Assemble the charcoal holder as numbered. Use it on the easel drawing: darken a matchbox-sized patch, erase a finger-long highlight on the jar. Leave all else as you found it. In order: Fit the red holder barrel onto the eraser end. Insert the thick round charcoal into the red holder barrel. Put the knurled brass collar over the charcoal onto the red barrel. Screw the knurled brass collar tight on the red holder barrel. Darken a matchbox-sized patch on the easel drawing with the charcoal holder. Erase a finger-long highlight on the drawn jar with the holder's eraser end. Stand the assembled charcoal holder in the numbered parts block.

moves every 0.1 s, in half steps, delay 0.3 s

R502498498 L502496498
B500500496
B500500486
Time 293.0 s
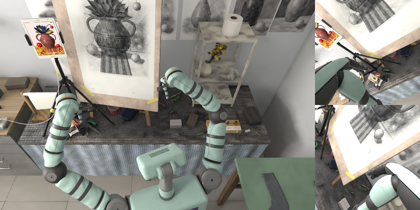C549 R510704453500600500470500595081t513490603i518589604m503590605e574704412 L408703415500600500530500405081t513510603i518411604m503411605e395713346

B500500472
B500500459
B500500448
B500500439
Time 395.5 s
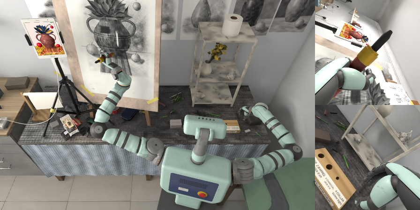C549 R648795482500600500483500598035t512516604i520563605m505563605e680759391 L433665494503408538591487461000t529445586i517467555m505466554e425734412

hold
hold
L502496494
hold
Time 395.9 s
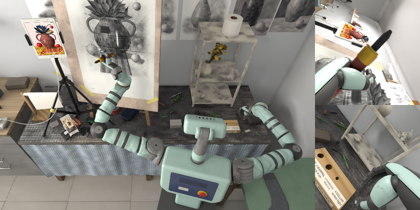C549 R648795483500600500483500598035t512516604i520563605m505563605e680759391 L433665494503408538591487461000t529445586i517467555m505466554e425734412

L502496496
hold
hold
L512496486506508492500i501492493
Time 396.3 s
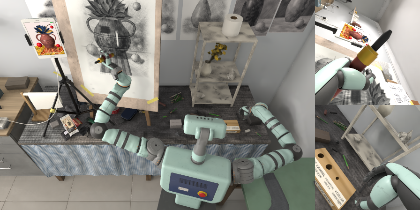C549 R648795483500600500483500598035t512516604i520563605m505563605e680759391 L433665494503408538591487461000t529445586i517467555m505466554e425734412

L529494475512520482500
L545490465519532472500
L559488455525542465500
L569490451527546461500
L573494454527548459500
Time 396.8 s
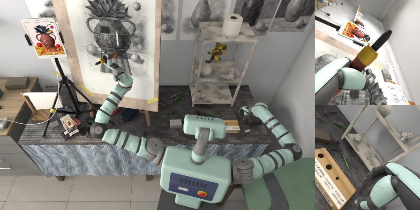C549 R648795483500600500483500598035t512516604i520563605m505563605e680759391 L437665490498405532585482451000t529445586i517467555m505466554e425734412

L575498462525550457500
L579502468525550459500
L585504478523550458500
L590504488521550456500e541472569
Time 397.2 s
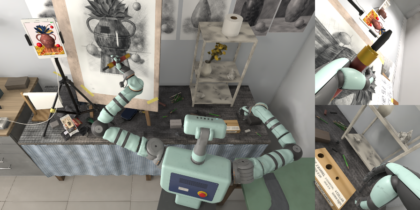C549 R649795483500600500483500598035t512516604i520563605m505563605e680759391 L451664480477404518555472421000t529445586i517467555m505466554e427732418

L598504498519550454500
L606506508517548454500
L612512520513548452500
L615516529509548450500e594482588
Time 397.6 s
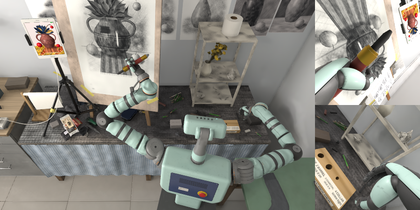C549 R648795483500600500483500598035t512516604i520563605m505563605e680759391 L467666477456412516517474405000t529445586i517467555m505466554e432729428

L615522535505546452500e600488578
L615528535503542452500e604498572
L613536534499540452500
L611544532493538452500
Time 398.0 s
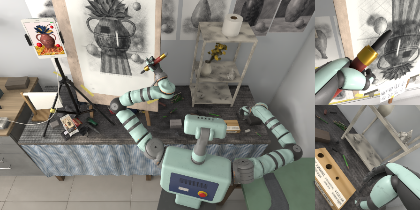C549 R649796483500600500483500598035t512516604i520563605m505563605e680759391 L494670483432433531470487406000t529445586i517467555m505466554e455723452

L605550532491534452500
L603554532489532452500
L599560528485530452500e587536528
L595564524483528450500e576536522
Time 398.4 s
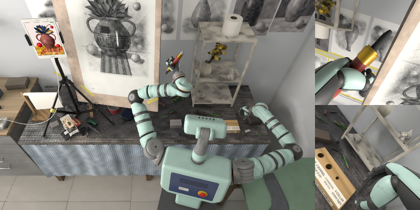C549 R649795483500600500483500598035t512516604i520563605m505563605e680758391 L519680492425462554442501419000t529445586i517467555m505466554e479727465

L591570524481526446500
L586572520479524444500
L582578518475524443500
L580578518473522441500
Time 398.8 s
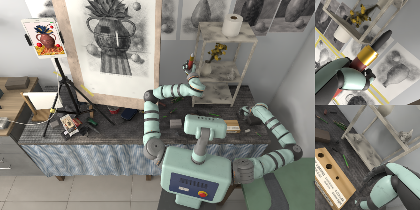C549 R649795483500600500483500598035t512516604i520563605m505563605e680758391 L542696499430497572429518432000t529445586i517467555m505466554e498736470

L574576516471520439500e534546503
L570574514471518439500
L564570509469516439500
L560566509469514439500
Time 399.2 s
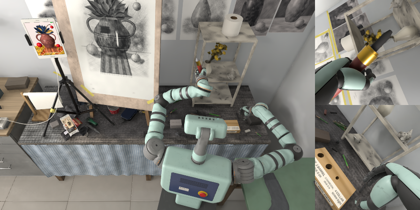C549 R649796483500600500483500598035t512516604i520563605m505563605e680759391 L559712504447533578430535438000t529445586i517467555m505466554e508745471

L558562509467514439500
L556560507467512439500
L556558505467510437500e500556496
L556558505467510439500
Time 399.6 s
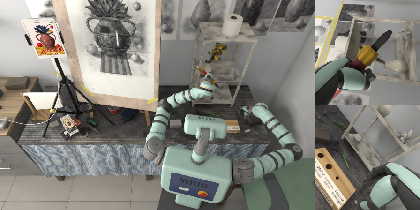C549 R649796483500600500483500598035t512516604i520563605m505563605e680758391 L575730506480568570442550435000t529445586i517467555m505466554e513756471

L554558505467510439500
L554562503465510439500
L554562501463510441500i500492493
L556566499463508441500
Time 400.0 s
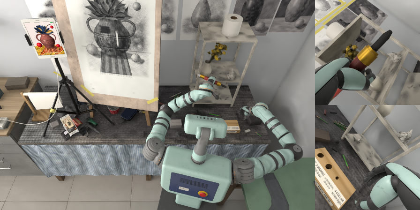C549 R649795483500600500483500598035t512516604i520563605m505563605e680758391 L592746508526584547464554424000t529445586i517467555m505466554e515772469

L556570495463506441500i501492493e503574474
L554574491463506441500e490560480
L554578485461506443500e482550484
L553584477459504443500e486546480
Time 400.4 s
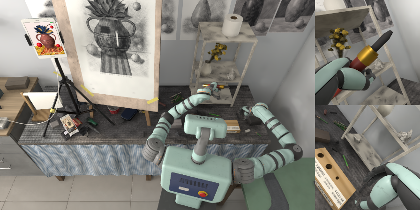C549 R649796483500600500483500598035t512516604i520563605m505563605e680758391 L606761507565573521481542411000t529445586i516466555m504466554e517788464

L551588471459504443500e497554470
L549590463459504445500e515572448
L543592457461502449500e532584425
L537592457465500455500e536578415
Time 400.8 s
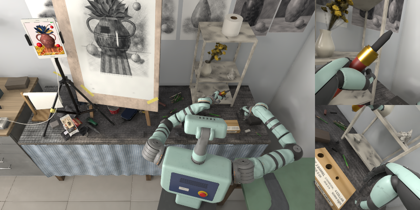C549 R649795483500600500483500598035t512516604i520563605m505563605e680758391 L620778503591542501492519402000t529445586i517467555m504466554e515799459

L523586470479500470500e525552435
L508576484490500486500e509526466
L500558494e500510488
L498540498i502492493e498502498
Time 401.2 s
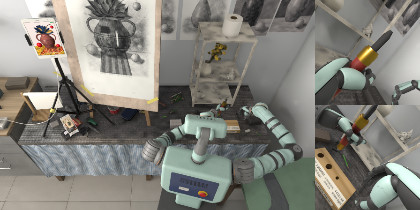C549 R649796483500600500483500598035t512516604i520563605m505563605e680758391 L630798495600507493493494400000t529445586i517467555m504466554e521815443

L498520498500500500500e500498502
hold
hold
hold
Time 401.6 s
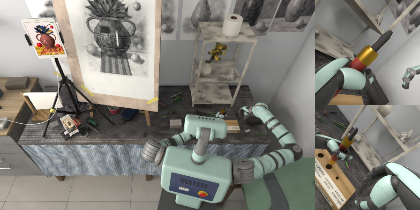C549 R649796483500600500483500598035t512516604i520563605m505563605e680758391 L631810494600502493493492401000t529445586i517467555m504466554e520817441

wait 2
L496496502
L494496504
Li501492493
hold
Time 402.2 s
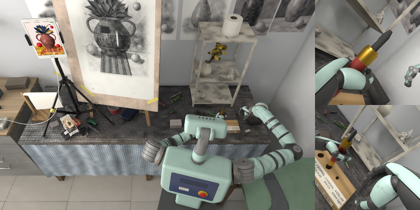C549 R649796483500600500483500598035t512516604i520563605m505563605e680758391 L631810494600502493493492401000t529445586i517467555m505466554e520817441

hold
L498508498
L500518496500500498500
L500520496e506504492
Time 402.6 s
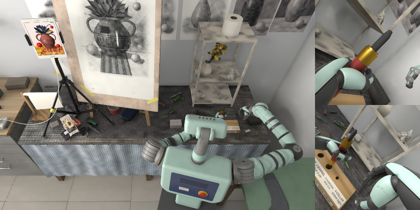C549 R649796483500600500483500598035t512516604i520563605m505563605e680758391 L630810494600503493493492401000t529445586i517467555m505466554e520817441

L498520496e504502496
L496520498e504500496
L498518498e506500496
L498518498e506500496
